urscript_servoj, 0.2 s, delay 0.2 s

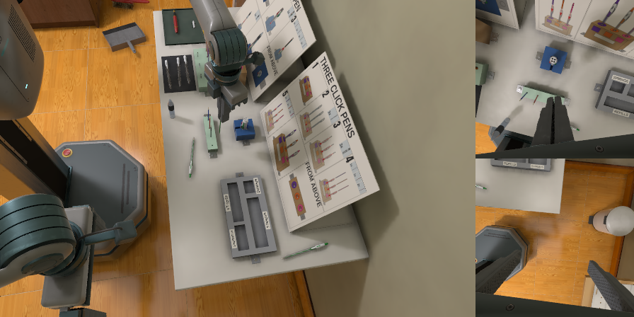R joints 28 113 -17 122 114 -90 23, 346 -534 287, 0 0 -100, 0 -100 0, 128. L joints 93 1 -91 78 -87 89 -75, 612 -106 138, 0 0 -100, 47 -88 0, 2. Torso joints 663. Camera 528 -656 922, 12 46 -88, 99 -11 8
servoj([0.4948, 1.9743, -0.2901, 2.1350, 1.9936, -1.5738, 0.4084]) # right
rq_move(0) # right
servoj([1.6263, 0.0228, -1.5955, 1.3613, -1.5170, 1.5564, -1.3168]) # left
rq_move(251) # left
set_torso([0.663])

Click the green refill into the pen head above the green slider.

servoj([0.4975, 1.9744, -0.2937, 2.1342, 1.9933, -1.5735, 0.4063]) # right
servoj([1.6581, 0.0526, -1.5855, 1.1690, -1.4960, 1.5934, -1.2912]) # left
rq_move(254) # left
